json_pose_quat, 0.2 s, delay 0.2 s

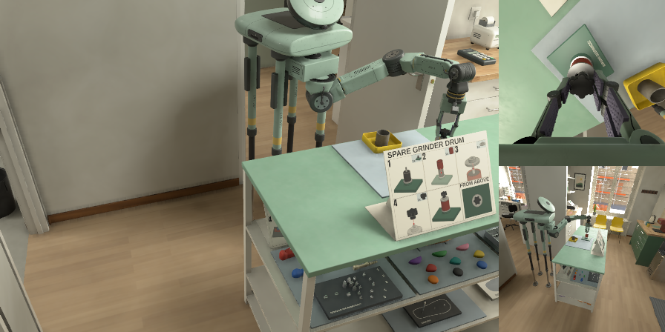R 750 210 1042, 0 0 -100, -77 -63 0, 38. Base. Camera 1624 -1266 1891, -70 45 -55, 54 84 0
{"arm": {"position": [0.750, 0.210, 1.042], "rotation": [0.002, 0.904, -0.428, 0.000], "gripper": 0.038}, "base": [0.000, 0.000, 0.000]}

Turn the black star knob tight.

{"arm": {"position": [0.751, 0.210, 1.042], "rotation": [0.002, 0.856, -0.516, -0.001], "gripper": 0.027}}
